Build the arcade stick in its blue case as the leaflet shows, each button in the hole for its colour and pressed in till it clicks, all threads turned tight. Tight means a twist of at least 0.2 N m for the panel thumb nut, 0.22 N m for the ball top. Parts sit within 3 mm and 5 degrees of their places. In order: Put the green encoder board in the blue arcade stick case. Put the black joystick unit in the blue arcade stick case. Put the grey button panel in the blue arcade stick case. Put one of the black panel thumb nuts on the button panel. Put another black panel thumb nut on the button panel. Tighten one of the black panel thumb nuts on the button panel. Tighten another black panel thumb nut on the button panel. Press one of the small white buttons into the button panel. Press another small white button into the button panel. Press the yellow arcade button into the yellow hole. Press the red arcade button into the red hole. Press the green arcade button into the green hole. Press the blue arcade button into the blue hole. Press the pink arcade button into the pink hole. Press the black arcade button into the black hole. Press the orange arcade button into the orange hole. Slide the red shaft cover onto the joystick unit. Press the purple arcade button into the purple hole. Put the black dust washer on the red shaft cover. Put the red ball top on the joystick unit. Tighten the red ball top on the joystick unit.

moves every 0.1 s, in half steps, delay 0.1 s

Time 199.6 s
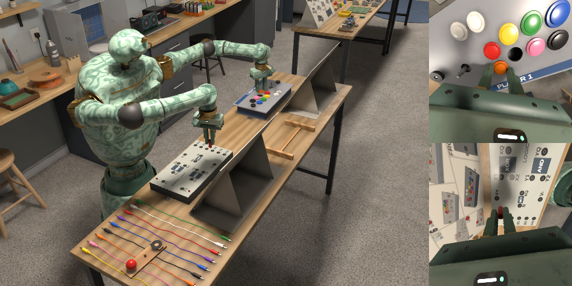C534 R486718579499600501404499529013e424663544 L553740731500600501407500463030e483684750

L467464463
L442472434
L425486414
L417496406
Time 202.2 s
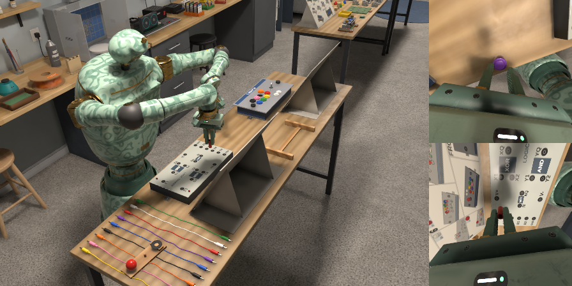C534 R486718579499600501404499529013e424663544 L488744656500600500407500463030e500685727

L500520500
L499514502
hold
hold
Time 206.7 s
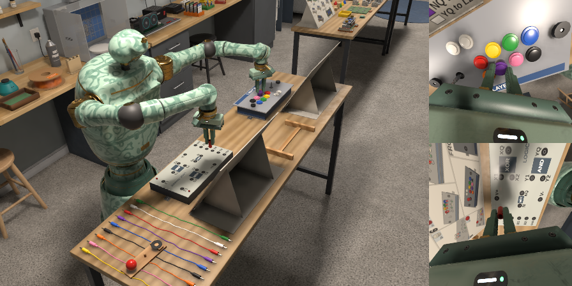C534 R486718579499600501404499529013e424663544 L551736721499600500407500463023e484684749

L500518500
L498514499
hold
hold
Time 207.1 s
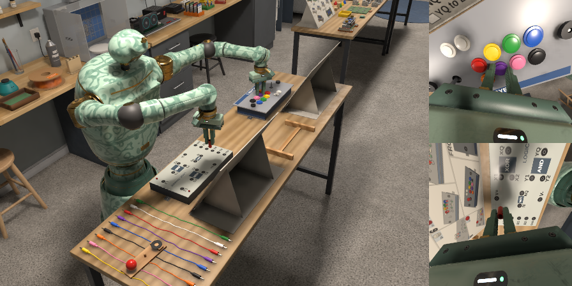C534 R486718579500600501404499529013e424663544 L551740721500600500407500463023e484685749

L500502500
L499494502
hold
hold
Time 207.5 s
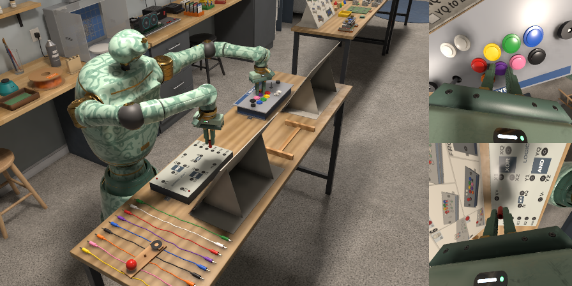C534 R486719579499600501404499529013e424663544 L551740721500600500407500463023e484685749

hold
L500494500
L498498499
hold
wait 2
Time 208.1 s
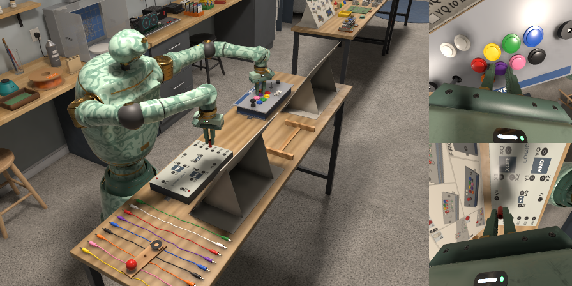C534 R486718579499600501404499529013e424663544 L551740721500600500407500463023e484685749

L499498502500500500510
L499498502500500500507
L498498499
L492486488
L482470475500500500508
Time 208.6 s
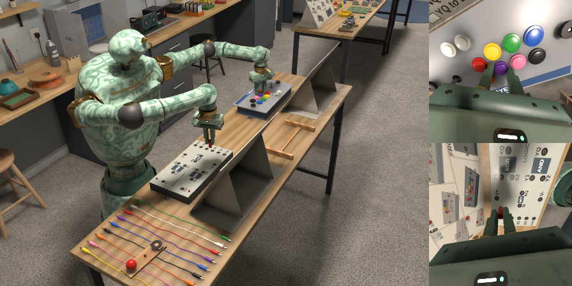C534 R486718579499600501404499529013e424663544 L551740721500600500407500463030e484685749

L469468453
L456478433500500500506
L448486421
L446488420499500502506
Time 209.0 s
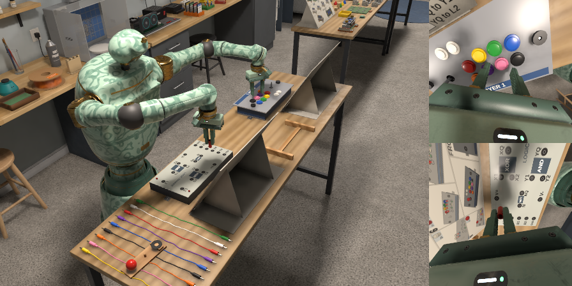C534 R486718579499600501404499529013e424663544 L545734712500600500407500463044e483684750

L445488418
L445490418499500502510
L445490418
L446488420
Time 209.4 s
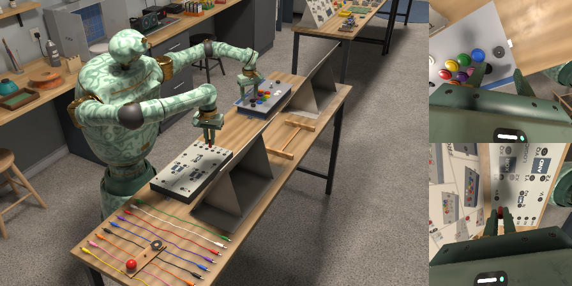C534 R486718579499600501404499529013e424663544 L534732694500600500407500463060e485684748

L451490429
L461492441
L476496463
L489498485
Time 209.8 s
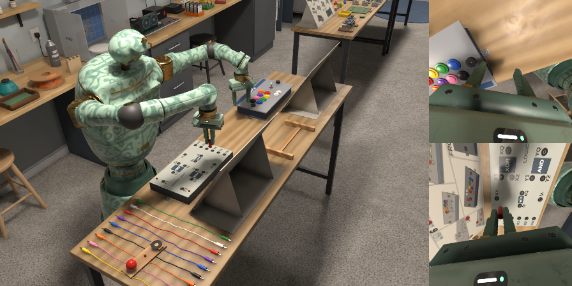C534 R486718579499600501404499529013e424663544 L524730680500600500407500463060e490684743

hold
hold
hold
B500505502
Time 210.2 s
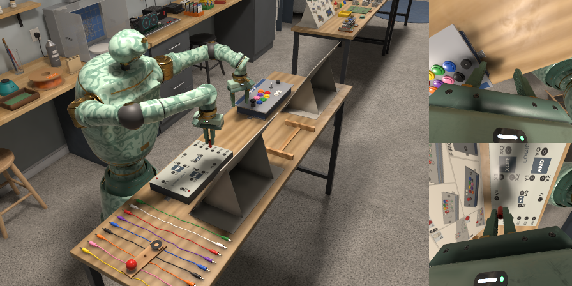C534 R486718579499600501404499529013e424663544 L522730678500600500407500463060e491684742

B500515507
B500527513
B500537517
B499544520
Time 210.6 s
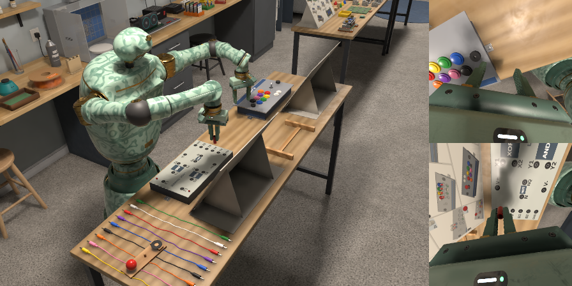C534 R493718589500600501404499527013e429663550 L526730688500600500408500460060e492684750

B499548522
B499549523
B499545521
B499537518
